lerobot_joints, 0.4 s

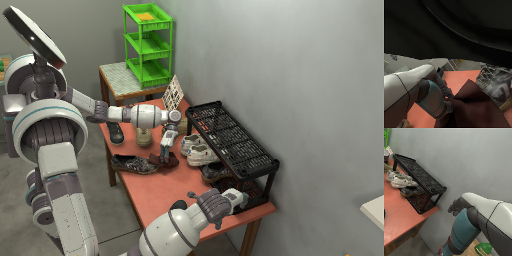R joints 3 53 32 110 75 -76 -19, 537 -573 390, 17 7 -98, 92 33 18, 108, tips 21 -6 153, 30 122 155, 6 122 154. L joints 43 25 -39 69 96 -98 -99, 572 96 85, -21 -30 -93, 53 77 -37, 2, tips 21 -38 153, 32 -62 155, 7 -59 154. Torso joints 562. Base. Camera -20 -1189 1399, 40 69 -61, 88 -46 7
{"right_j1.pos": 2.6, "right_j2.pos": 52.6, "right_j3.pos": 31.7, "right_j4.pos": 109.8, "right_j5.pos": 74.6, "right_j6.pos": -76.3, "right_j7.pos": -19.1, "right_grip.pos": 91, "right_thumb_x.pos": 21.4, "right_thumb_y.pos": -6.2, "right_thumb_z.pos": 153.1, "right_index_x.pos": 29.8, "right_index_y.pos": 122.2, "right_index_z.pos": 154.6, "right_middle_x.pos": 6.0, "right_middle_y.pos": 121.8, "right_middle_z.pos": 154.5, "left_j1.pos": 42.7, "left_j2.pos": 24.5, "left_j3.pos": -39.0, "left_j4.pos": 69.3, "left_j5.pos": 96.0, "left_j6.pos": -98.1, "left_j7.pos": -98.9, "left_grip.pos": 2, "left_thumb_x.pos": 21.3, "left_thumb_y.pos": -38.3, "left_thumb_z.pos": 153.3, "left_index_x.pos": 32.1, "left_index_y.pos": -61.9, "left_index_z.pos": 154.8, "left_middle_x.pos": 6.9, "left_middle_y.pos": -59.0, "left_middle_z.pos": 153.6, "t1.pos": 561.9, "forward.pos": 0.0, "left.pos": 0.0, "turn_left.pos": 0.0}

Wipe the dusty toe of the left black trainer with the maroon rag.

{"right_j1.pos": 2.5, "right_j2.pos": 52.5, "right_j3.pos": 31.6, "right_j4.pos": 109.9, "right_j5.pos": 74.5, "right_j6.pos": -76.3, "right_j7.pos": -19.0, "right_grip.pos": 91, "right_thumb_x.pos": 21.6, "right_thumb_y.pos": -6.7, "right_thumb_z.pos": 153.1, "right_index_x.pos": 29.9, "right_index_y.pos": 121.7, "right_index_z.pos": 154.8, "right_middle_x.pos": 6.0, "right_middle_y.pos": 122.0, "right_middle_z.pos": 154.4, "left_j1.pos": 38.9, "left_j2.pos": 31.0, "left_j3.pos": -32.7, "left_j4.pos": 84.6, "left_j5.pos": 97.6, "left_j6.pos": -92.5, "left_j7.pos": -83.4, "left_grip.pos": 0, "left_thumb_x.pos": 23.7, "left_thumb_y.pos": -62.9, "left_thumb_z.pos": 145.2, "left_index_x.pos": 28.7, "left_index_y.pos": -44.8, "left_index_z.pos": 147.2, "left_middle_x.pos": 7.0, "left_middle_y.pos": -53.0, "left_middle_z.pos": 150.3, "t1.pos": 561.9, "forward.pos": 0.0, "left.pos": 0.0, "turn_left.pos": 0.0}
